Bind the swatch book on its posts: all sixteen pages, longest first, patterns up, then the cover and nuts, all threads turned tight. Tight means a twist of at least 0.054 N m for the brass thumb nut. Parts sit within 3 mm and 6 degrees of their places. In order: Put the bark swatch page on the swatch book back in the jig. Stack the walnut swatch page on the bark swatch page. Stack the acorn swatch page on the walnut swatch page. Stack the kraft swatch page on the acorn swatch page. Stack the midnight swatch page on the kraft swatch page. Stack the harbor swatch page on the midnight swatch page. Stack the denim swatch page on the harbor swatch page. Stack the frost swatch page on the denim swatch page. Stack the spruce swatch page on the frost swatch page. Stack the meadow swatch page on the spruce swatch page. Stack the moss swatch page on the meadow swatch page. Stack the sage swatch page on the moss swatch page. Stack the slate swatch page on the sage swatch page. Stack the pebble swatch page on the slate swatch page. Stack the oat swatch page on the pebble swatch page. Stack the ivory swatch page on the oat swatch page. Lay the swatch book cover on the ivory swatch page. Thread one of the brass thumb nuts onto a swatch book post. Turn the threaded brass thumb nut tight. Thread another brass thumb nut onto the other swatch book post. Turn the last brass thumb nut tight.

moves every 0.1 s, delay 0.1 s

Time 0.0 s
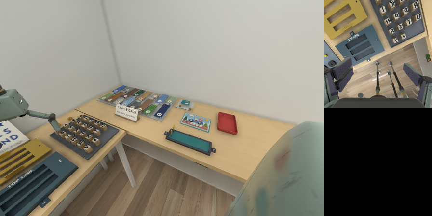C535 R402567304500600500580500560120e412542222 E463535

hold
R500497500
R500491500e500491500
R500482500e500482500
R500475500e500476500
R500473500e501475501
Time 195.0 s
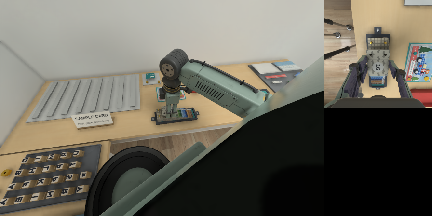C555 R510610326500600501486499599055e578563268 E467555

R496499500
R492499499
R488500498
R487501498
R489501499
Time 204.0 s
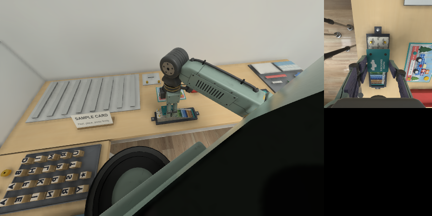C555 R510610326500600500485500599055e578563269 E467555

R488501498
R488501498
R489501498
R492501499
R495502499
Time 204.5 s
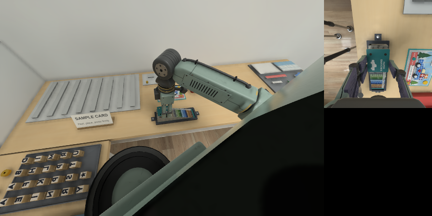C555 R504610325500600500485500599055e577562273 E467555

hold
R499502500
R500503500
R500504500e500498499
R500505500
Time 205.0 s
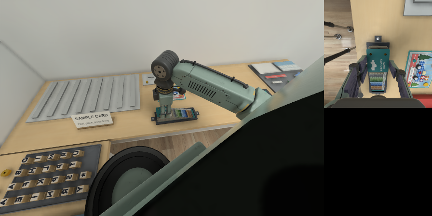C555 R503612325500600500485500599055e577562274 E467555

R500506500
R500507500
R500505500
R500503500500500500510
R500501500500500500505
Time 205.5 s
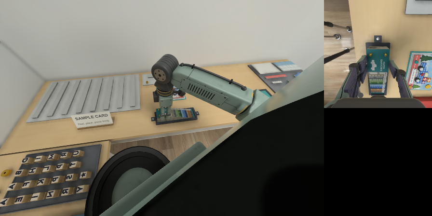C555 R503615325500600500485500599056e577563273 E467555

R500501500
hold
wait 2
R500495500
R500487500
R500476500
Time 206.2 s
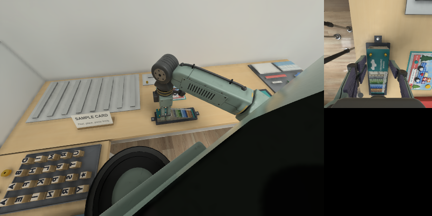C555 R503612325500600500485500599060e577562273 E467555

R499468501e495481502
R497468507500498500500
R494473514500496500464
R489484526499492500500
R485492538500488500500e483495538
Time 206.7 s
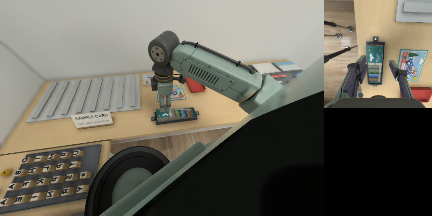C555 R501598331500600500479500598055e573555280 E467555

R480498549500484500500e478498545
R477500557500482500500e472501551
R475501560501481500500e468502550
R474501562501480500500e465502548
R475501561501480500500e462503545
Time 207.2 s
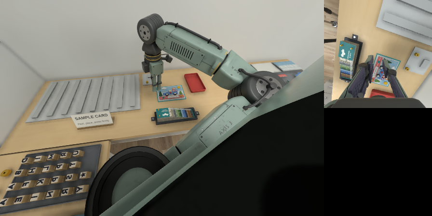C555 R489597359500600499450501587024e558555305 E467555

R475501561501481500500e460502541
R476501559502481500500e459503537
R478501554502483500500e460502531
R482506545502486500500e465504525
R486512534502489500500e474507518
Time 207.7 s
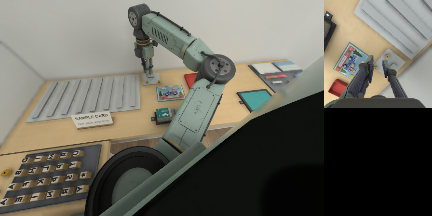C555 R477598387500600499426501567024e537556323 E467555

R492524520501493500500e487512510
R497535511e497517505
R500540504e505521501
R500538501e506520500
R500529500e505515499
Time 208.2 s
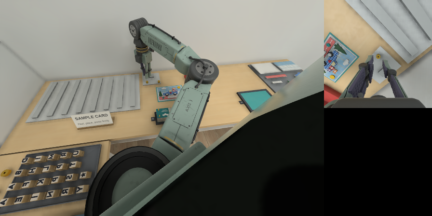C555 R475615393500600499422501562024e534565327 E467555

R500519500e503509499
R500508500
hold
R500500500
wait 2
R500502500
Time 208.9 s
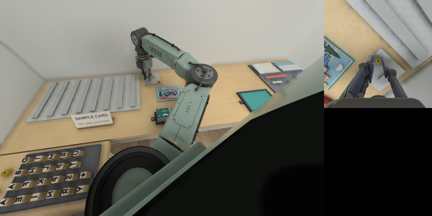C555 R475620393500600500422500562024e535567326 E467555

R500505501
R499508501
R499508500
R500507500
R501506500
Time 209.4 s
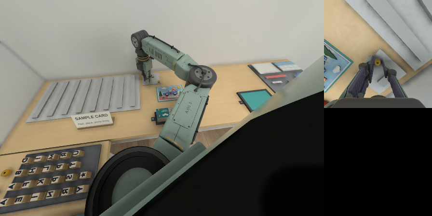C555 R475623393500600500422500562024e535569327 E467555

R500504500
R500503500
hold
hold
R500500500500500500484
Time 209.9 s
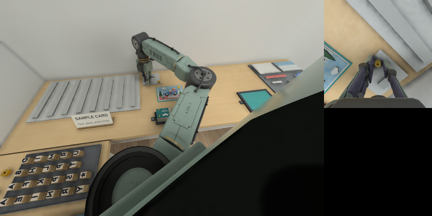C555 R475625393500600500422500562024e535570327 E467555

hold
hold
hold
hold
hold
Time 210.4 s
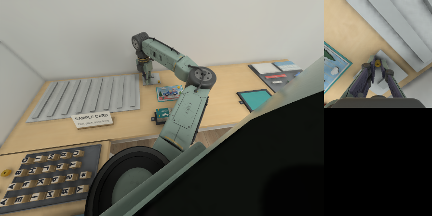C555 R475625393500600500422500562014e535570327 E467555

hold
hold
R500494500
R500486500
R500473500e499485499
R500462500e497479499
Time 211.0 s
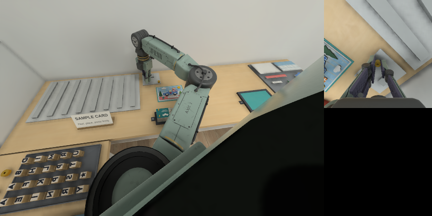C555 R475619393500600500422500562014e535567327 E467555

R500452500e494473499
R500448498500499500500
R502454493500496500500
R504467485500491500500
R509482473500483500500e520483484
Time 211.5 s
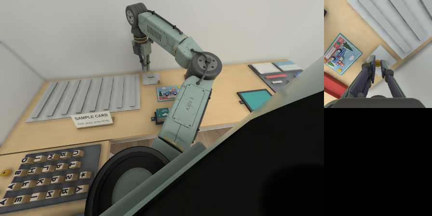C555 R476596390500600500418500557014e534556325 E467555

R512492460500475500500e531484476
R516497447499469500500e539493470
R518500440499464500500e541504468
R520502435499460500500e541497461
R520501434499459500500e539497458
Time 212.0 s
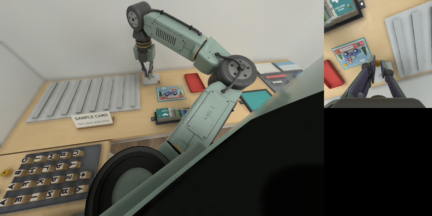C555 R484594363500600502400500504014e554552308 E467555

R519500436498462500500e534501460
R518502441498464500500e529498459
R514507453498471500500e523499465
R510513464499478500500e517508475
R506524478499487500500e512517487
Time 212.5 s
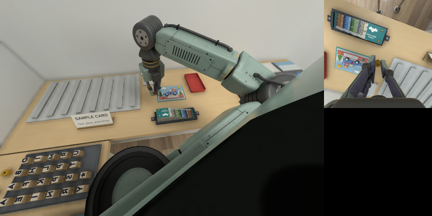C555 R492597336500600501415501448014e568552290 E467555

R503531490499494500500e508517494
R501528496499497500500
R500518499
R500508500
hold
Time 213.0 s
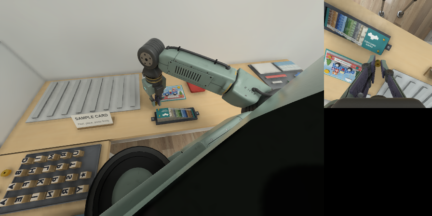C555 R493608334500600500417500444014e570559289 E467555

hold
R502500497
R504500494
R506501491
R506502490
R505503491
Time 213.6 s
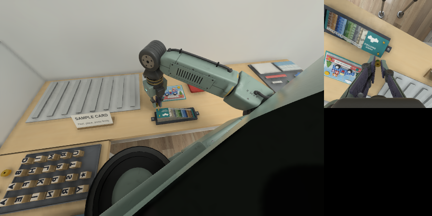C555 R494608331500600500417500444014e572560285 E467555

R505503492
R503503495
hold
R500502500
R500502500
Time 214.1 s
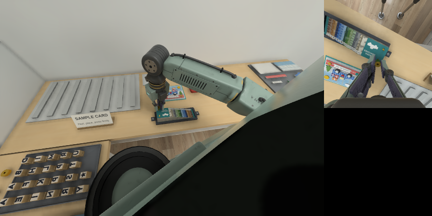C555 R496609328500600500417500445014e573561283 E467555

R500502500
R500502500
R500503500e501498498
R500503500
R500504500
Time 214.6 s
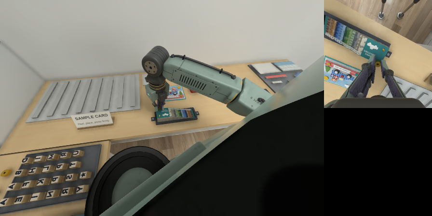C555 R496610328500600500417500445014e573561283 E467555

hold
R500502500
R500502500
hold
hold
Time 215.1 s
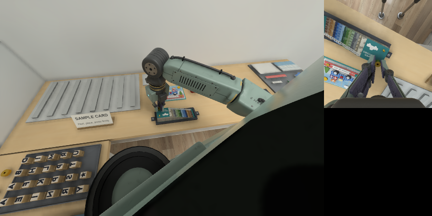C555 R496611328500600500417500445014e573562283 E467555

R500501500500508500500
R500501500499518500500
R500501500499535501500e498486496
R500501500500549500500
R500501500500558500500e498477492
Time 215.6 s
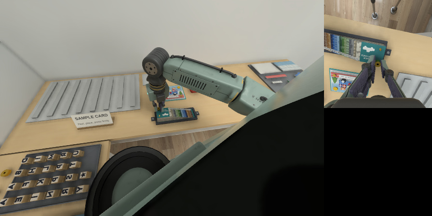C555 R496611329500600500401500486014e573557281 E467555

R500501500500559500500
R500501500500559500500e496477493
R500501500500558500500e495476493
R500501500500559500500e497486496
R500501500500559500500e499495498
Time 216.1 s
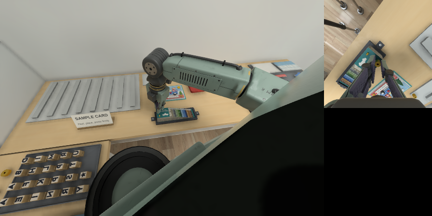C555 R496612329500600500439500579014e571546278 E467555

R500501500499558500500e500502501
R500501500499559500500e500501501
R500501500500559500500
R500501500500559500500e501500499
R500501500500559500500e501501499
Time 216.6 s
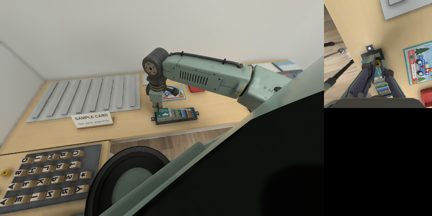C555 R497611329500600500538500593014e571545278 E467555

R500501500500559500500e501504501
R500501500500559500500e500500500
R500501500500559500500e501504501
R500501500500558500500e501501500
R500502500500557500500e502503500
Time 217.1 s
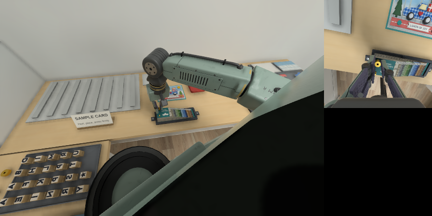C555 R496611328500600500599500513014e571546278 E467555

R500502500500557500500
R500502500500559500500e500501500
R500502500500559500500
R500502500500558500500e501504501
R500502500500559500500
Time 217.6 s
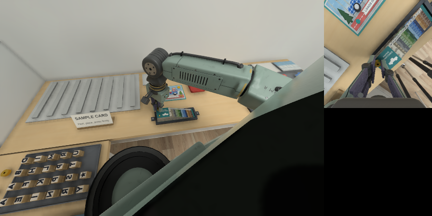C555 R496611328500600500552500415014e571545278 E467555

R500502500500556500500e501501500
R500502500500550500500e501504501
R500502500500541500500
R500502500500524500500
R500502500500509500500
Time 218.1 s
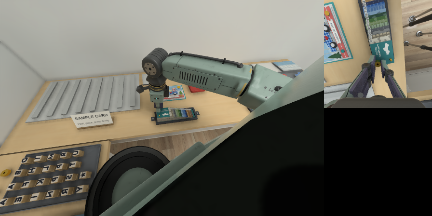C555 R496611328500600500486500401014e571544278 E467555

hold
hold
R501501500500492501510
R501500500500482501506
R501500500500466500500
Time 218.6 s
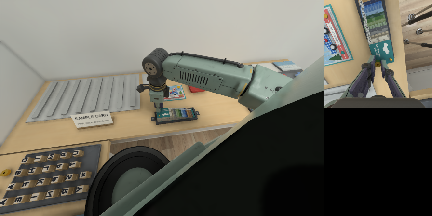C555 R496611328499600500497500400019e571546277 E467555

R500500500500452500500e504519507
R500500500500445500500
R500500500500445500500
R500500500500444500500e502520507
R501500500500445500500
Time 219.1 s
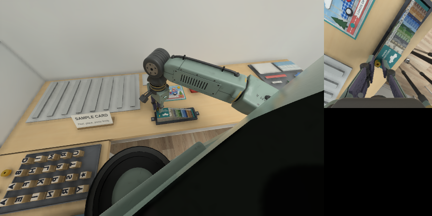C555 R496612328499600500578500437020e573557281 E467555

R501500500501443500500
R500500500501444500500e500518506
R500501500500445500500
R500500500500444500500e499502502
R500500501500444500500e499497501
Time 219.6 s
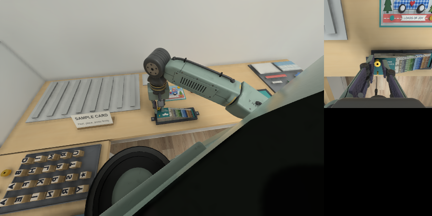C555 R497612328499600499595501533020e574566283 E467555

R500500501501444500500e499499501
R499501500501444500500e499497500
R500500500501443500500e500501500
R500499500500444500500e500498500
R500500501500444500500e500498500
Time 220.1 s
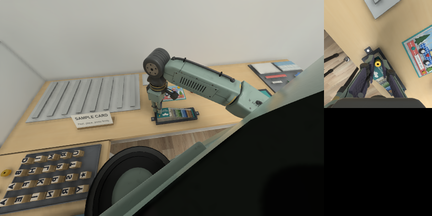C555 R497612328499600500523500597020e574565283 E467555

R500500500500444500500e499502502
R499500500500444500500e501503501
R499500500500444500500e500500501
R500500500501443500500e499502501
R500500500500444500500e500496499
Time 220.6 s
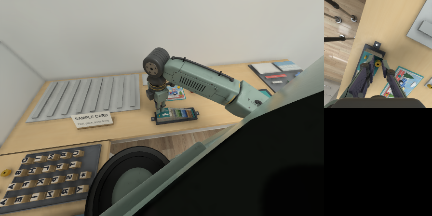C555 R496611328500600500431500572020e574565284 E467555

R500500500500444500500e500499500
R500500500500444500500e500502501
R499501499500444501500e501498498
R500500500500444501500e500499499
R500500500500446500500
